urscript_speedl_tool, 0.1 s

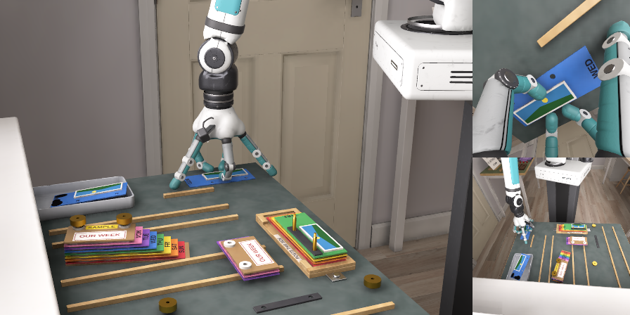R -35 502 1275, 0 100 0, -34 0 94, 32, tips 0 -24 132, 104 -34 137, 13 20 132, -14 20 132, -104 -34 137. Base. Camera 1264, 0 34 94, 100 0 0

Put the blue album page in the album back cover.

speedl(in_tool([-0.001, 0.003, -0.022, 0.00, 0.00, 0.00]), a=5)
rq_move(227)
set_thumb([0.000, 0.000, 0.000])
set_index([0.000, 0.000, 0.000])
set_middle([0.013, 0.000, 0.001])
set_ring([0.000, 0.000, 0.000])
set_little([0.000, 0.000, 0.000])
set_base([0.000, 0.000, 0.00])
